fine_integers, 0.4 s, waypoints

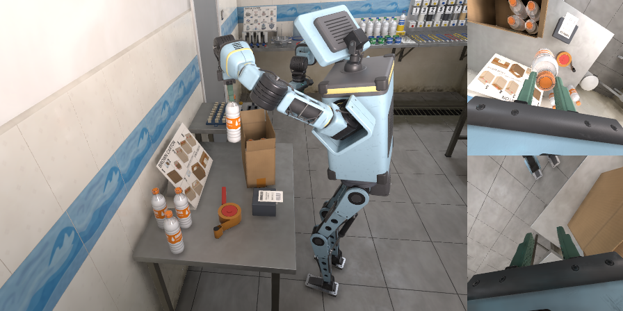R 300 -148 358, -3 1 -100, 31 95 0, 42. L 459 284 546, -5 -1 -100, -53 85 2, 31. Base. Camera -128 1306 1044, 42 -72 -56, -88 -46 -7
30035,-14778,35769,-4904,-30752,-18,4166,45949,28358,54565,8517,-29760,-97,3073,0,0,0

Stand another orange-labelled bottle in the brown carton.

29965,-14818,35728,-4920,-30747,-39,4166,45861,13627,54662,8511,-29771,-153,2082,8,-18,3
